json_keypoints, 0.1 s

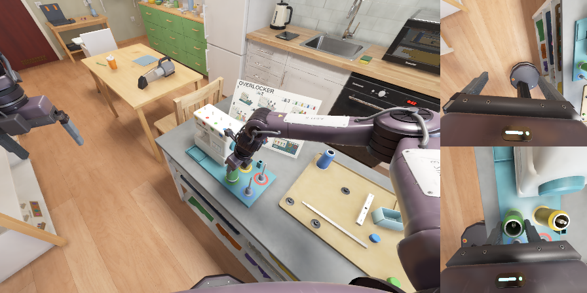R 549 -104 124, 21 16 -96, 64 -77 0, 46. L 466 385 396, -4 0 -100, 29 -96 -1, 110. Base. Head -6 48. Camera 135 -6 729, 66 -6 -75, -10 -100 0
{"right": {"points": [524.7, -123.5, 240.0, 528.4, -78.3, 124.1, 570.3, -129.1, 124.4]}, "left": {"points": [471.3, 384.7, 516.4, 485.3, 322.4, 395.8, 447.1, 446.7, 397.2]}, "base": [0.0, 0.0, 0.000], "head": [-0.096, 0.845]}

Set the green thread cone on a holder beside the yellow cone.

{"right": {"points": [524.4, -123.8, 225.2, 531.6, -82.4, 109.4, 567.1, -125.4, 109.7]}, "left": {"points": [471.2, 384.8, 516.4, 485.2, 322.5, 395.7, 447.0, 446.8, 397.2]}}
